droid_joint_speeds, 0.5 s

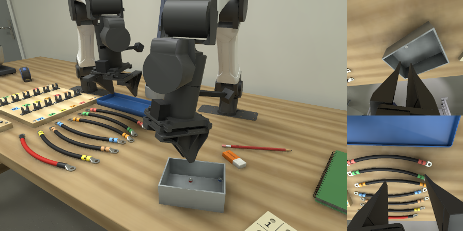R joints 52 33 65 82 88 48, 266 24 106, -4 0 -100, -6 100 1, 75. L joints 1 30 77 65 83 -34, 462 301 75, 14 -12 -98, 57 82 -1, 18. Camera 839 428 344, -83 -36 -42, -39 92 0

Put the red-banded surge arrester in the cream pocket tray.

[0.00, 0.00, 0.00, 0.00, 0.00, 0.00, 0.00, -0.03, -0.04, 0.14, -0.12, 0.16, 0.90, 0.76]
